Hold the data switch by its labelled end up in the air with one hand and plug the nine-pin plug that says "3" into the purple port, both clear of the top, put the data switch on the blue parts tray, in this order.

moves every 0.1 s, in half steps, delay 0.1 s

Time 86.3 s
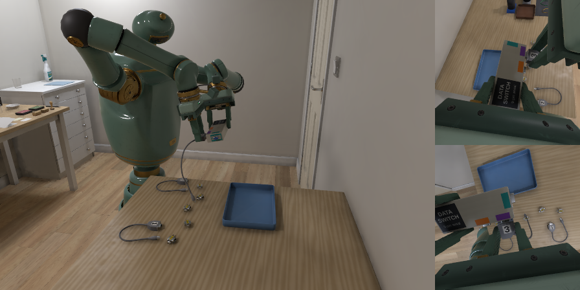C521 R482583481521598500480504402030e408498462 L498579497505579439404521518052e514557597

R499498502500500500500
hold
hold
hold
hold
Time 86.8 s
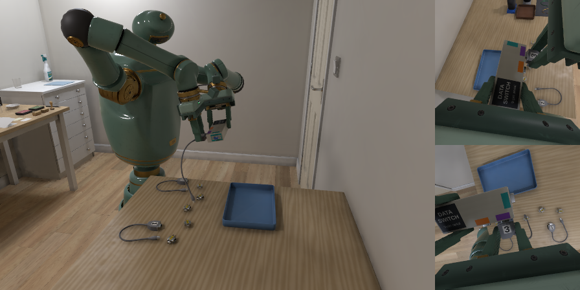C521 R482583481521598500480504402030e408498462 L498579497506579439404521518052e514557597

R497500500500500500516
hold
hold
R499498502
R496488502
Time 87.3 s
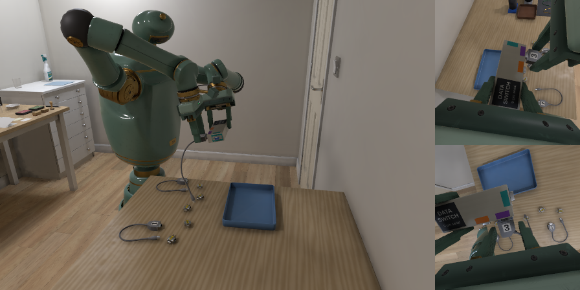C521 R482583481521598500480504402046e408498462 L498580497507579439404521517052e514557597

R492468501
R484452495
R475442484
R464446471 L502498494498498503500
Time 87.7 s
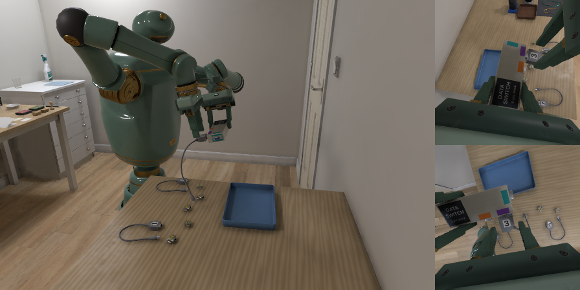C521 R480576480521598500480504402046e401498462 L498579497507579439404521517052e514557597

R457458457 L512500479494494505500
R457472450 L526502464491488509500
R462480453e452520498 L536504450487484511500e486502478
R467484464 L546504437485480514500e481502472
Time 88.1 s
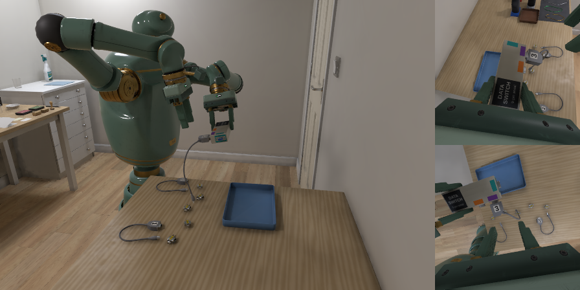C521 R471568472521598501481505402046e388503461 L502580491506577437402517510052e512558593

R474488474 L553506430481478516500e476502465
R485492484 L552518429481478516500e468510462
L550536435482478514500e467514461
L542558449486482512500e466524468
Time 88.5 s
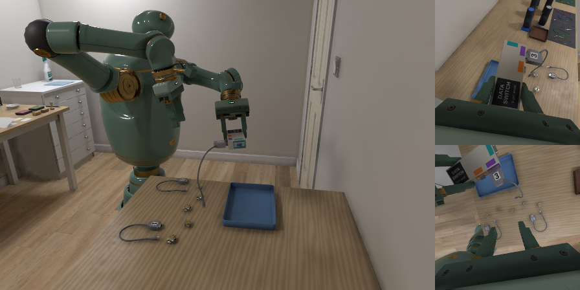C521 R467566467521598501481505402046e384504461 L513584476508570429400505494052e505560585

L527578473491488509500
L515590493
L507596510502498501500
L508596523507500500500
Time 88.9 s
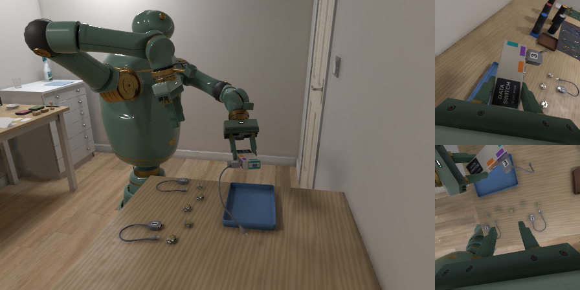C521 R467566467521598501481505402046e384504461 L518601471510568427401500486052e500568583

L511592535512500501500
L514582542514500501500
L514568542516500502500
L511552535513500502500
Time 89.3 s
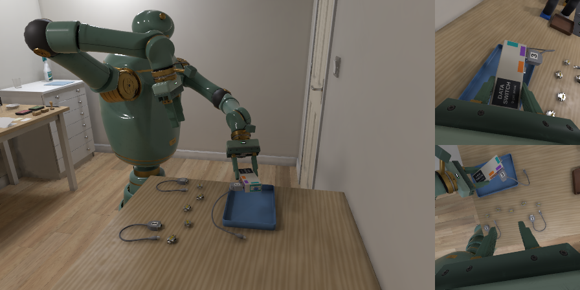C521 R467566467521598501481505402046e384504461 L520620479509574434401500486052e501575586

L508536526509500501500
L505522516504500501500
L501508508
hold
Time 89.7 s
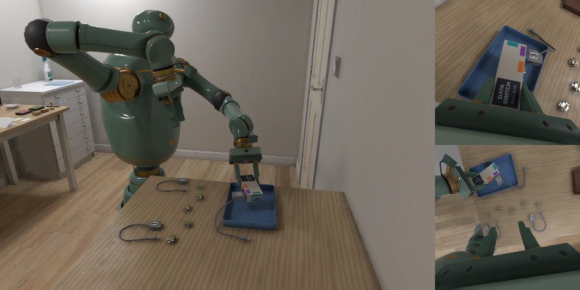C521 R467566467521598501481505402046e384504461 L522627483508578438401500487052e501576587

hold
hold
L500498500500500500500
hold
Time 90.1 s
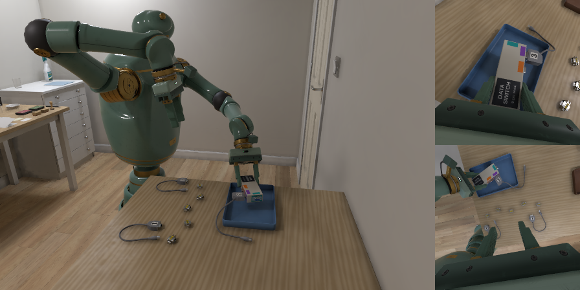C521 R467566467521598501481505402046e384504461 L522627483508578438401500487052e501576587

hold
hold
hold
hold
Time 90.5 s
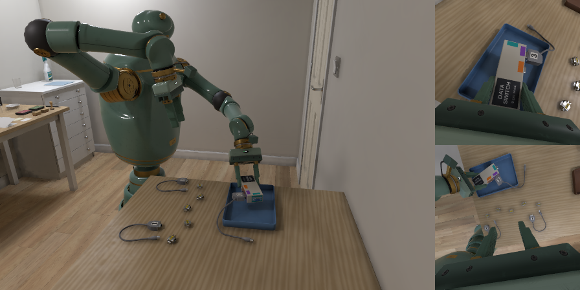C521 R467566467521598501481505402046e384504461 L522627483508579439401500487052e501576587

hold
hold
hold
hold
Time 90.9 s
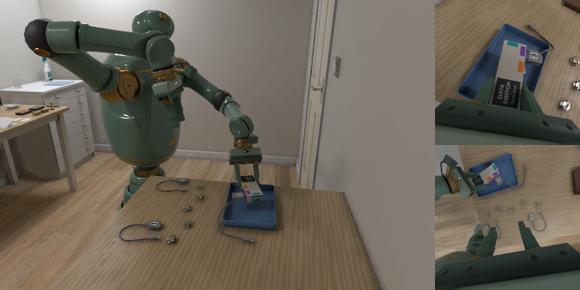C521 R467566467521598501481505402046e384504461 L522627483508578439401500487052e501576587

hold
hold
hold
hold
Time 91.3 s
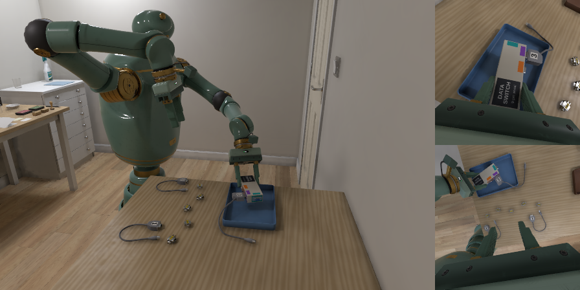C521 R467566467521598501481505402046e384504461 L522627483508578439401500487052e501576587

hold
hold
hold
hold
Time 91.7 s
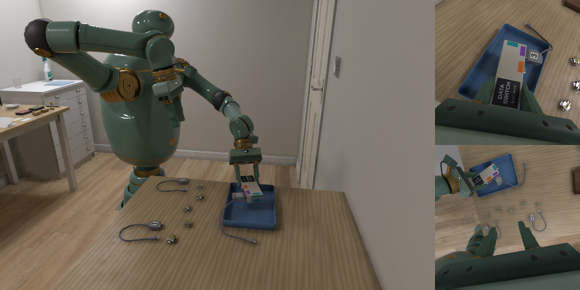C521 R467566467521598501481505402046e384504461 L522627483508578439401500487052e501576587

hold
hold
hold
hold
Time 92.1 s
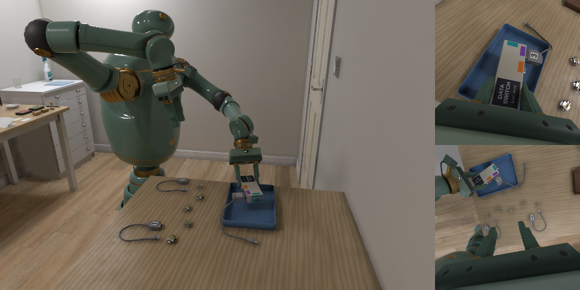C521 R467566467521598501481505402046e384504461 L522627483508578439401500487052e501576587

hold
hold
hold
hold
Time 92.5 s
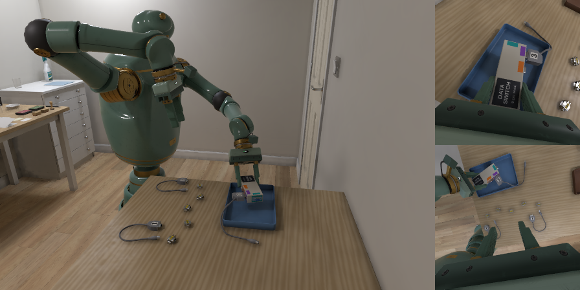C521 R467566467521598501481505402046e384504461 L522627483508578439401500487052e501576587

L499508502
L499518502498502499500
L497524500
L497524500
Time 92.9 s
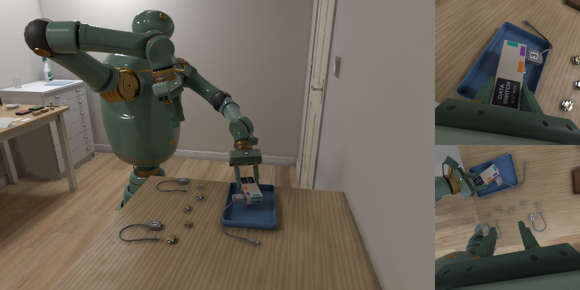C521 R467566467521598501481505402046e384504461 L522630483508578438401500487052e500578587

L499522502
L500518500
L500514500
L500510500
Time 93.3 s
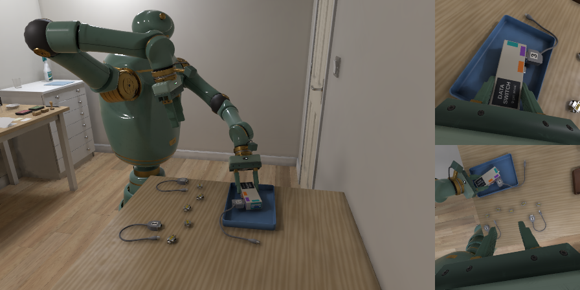C521 R467566467521598501481505402046e384504461 L522635483508578438401500488052e498579586

L499504502
hold
hold
hold
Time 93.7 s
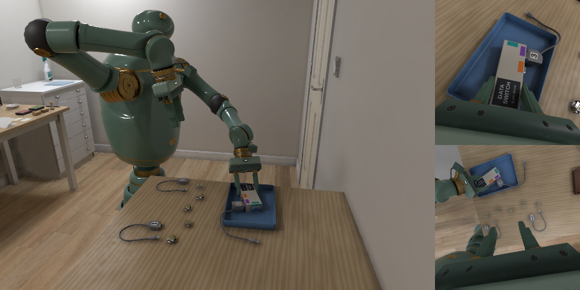C521 R467566467521598501481505402046e384504461 L522636483508578438401500487052e497579586

L499498502
hold
L500498500
hold
